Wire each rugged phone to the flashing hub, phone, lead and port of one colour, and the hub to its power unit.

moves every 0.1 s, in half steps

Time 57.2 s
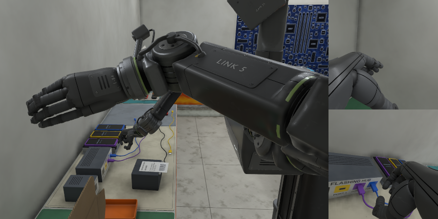C520 R454645514468595500437479575008t514525590i515554591m505537562r492534556l482533550e530567538 L459539352432556547566519572080t513510603i518411604m503411605r489410602l476412586e553533292

R551500517504472498500e572504528
R565500520506464498500
R578502525508458498500
R582504527510454497500
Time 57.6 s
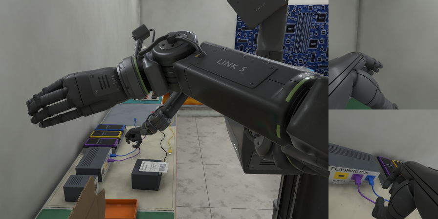C520 R464645518469595497424477561010t514524590i515555592m505537562r492534556l482533550e542567543 L460538352432556547566519572080t513510603i518411604m503411605r489410602l476412586e553533292

R584506527512452497500
R584508527512452497500
R584516527512452495500
R582526527510454491500
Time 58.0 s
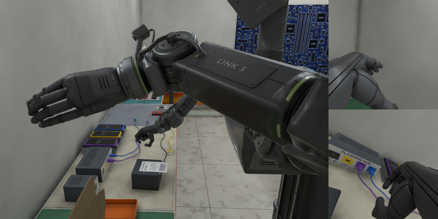C520 R476647522472596496411476539010t514524590i515555592m505537562r492534556l482533550e559565546 L460539352432556547566519572080t513510603i518411604m503411605r489410602l476412586e553533292

R582538527507456486500
R578548525507456482500
R576554526503456478500
R570558524499458476500
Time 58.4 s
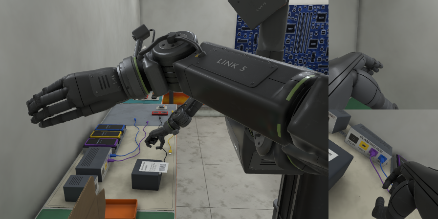C520 R488654526482598494403484516010t514524590i515555592m505537562r492534556l482533550e568564546 L460539352432556547566519572080t513510603i518411604m503411605r489410602l476412586e553533292

R566558524494462474500
R561556522493466476500
R551548519491472479500
R541538514493478482500
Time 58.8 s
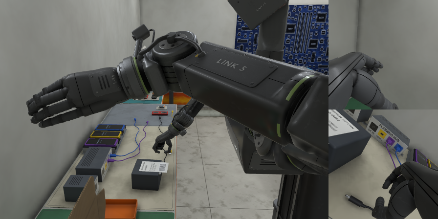C520 R497663529496599488400496499010t514524590i515555592m505537562r492534556l482533550e569564546 L460539352432556547566519572080t513510603i518411604m503411605r489410602l476412586e553533292

R525526509495486488500
R514514503498492494500
hold
hold
